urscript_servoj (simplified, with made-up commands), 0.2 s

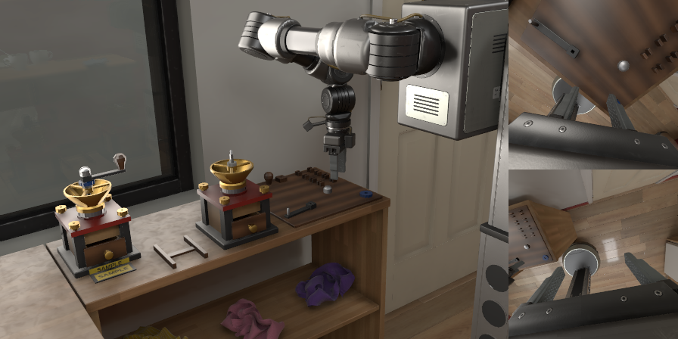R joints 130 40 -115 119 -77 27 166, 455 -283 368, 0 0 -100, 0 -100 0, 110. L joints 94 16 -120 121 -63 -11 44, 393 134 103, 0 0 -100, 53 -85 0, 52. Torso joints 802. Base. Camera -781 1090 674, 81 -47 -35, -52 -85 -5
right: servoj([2.2712, 0.6926, -2.0056, 2.0792, -1.3486, 0.4761, 2.8938])
right: rq_move(0)
left: servoj([1.6349, 0.2713, -2.0880, 2.1188, -1.1045, -0.1974, 0.7693])
left: rq_move(134)
set_torso([0.802])
set_base([0.000, 0.000, 0.0000])

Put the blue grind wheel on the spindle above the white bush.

right: servoj([2.2712, 0.6935, -2.0055, 2.0796, -1.3483, 0.4762, 2.8935])
left: servoj([1.5604, 0.1444, -2.0764, 2.0183, -1.1077, -0.2241, 0.8084])
set_base([0.000, 0.000, -0.0003])
